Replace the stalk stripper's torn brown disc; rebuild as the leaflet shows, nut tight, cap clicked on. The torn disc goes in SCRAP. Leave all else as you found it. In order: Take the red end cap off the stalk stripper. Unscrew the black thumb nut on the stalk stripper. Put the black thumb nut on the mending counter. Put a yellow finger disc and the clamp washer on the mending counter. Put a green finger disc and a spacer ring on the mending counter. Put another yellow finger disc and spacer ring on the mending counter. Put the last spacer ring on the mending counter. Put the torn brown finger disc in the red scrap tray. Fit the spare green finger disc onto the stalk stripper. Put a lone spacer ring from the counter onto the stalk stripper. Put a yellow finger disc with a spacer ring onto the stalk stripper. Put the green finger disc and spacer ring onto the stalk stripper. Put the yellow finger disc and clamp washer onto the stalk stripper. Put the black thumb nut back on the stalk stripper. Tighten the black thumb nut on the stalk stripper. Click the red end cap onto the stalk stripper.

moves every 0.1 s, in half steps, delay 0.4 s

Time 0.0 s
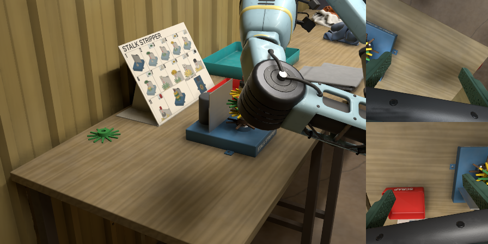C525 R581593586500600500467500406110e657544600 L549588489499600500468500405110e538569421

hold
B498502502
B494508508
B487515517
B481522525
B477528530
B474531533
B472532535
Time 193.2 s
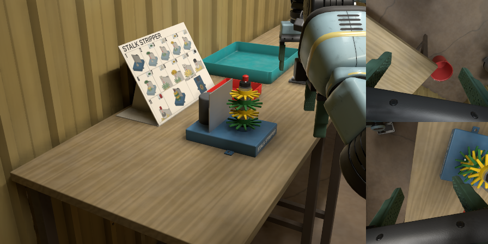C525 R580595533500600500401500512080e647549570 L563588434499600500489500401110e566569365

hold
hold
hold
hold
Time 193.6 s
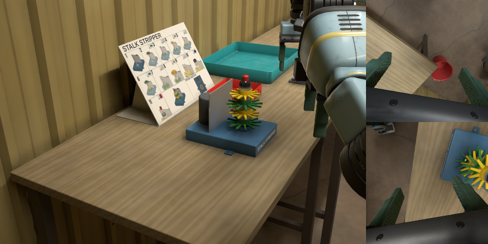C525 R580595533500600500401500512080e647549570 L563588434499600500489500401110e566569365

hold
hold
hold
hold
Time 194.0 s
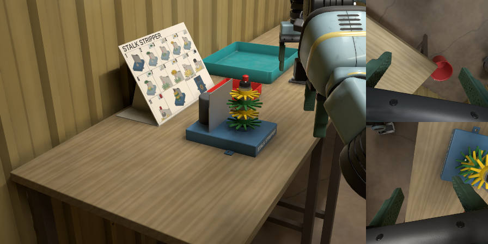C525 R580595533500600500401500512080e647549570 L562588434499600500489500401110e566569365

done
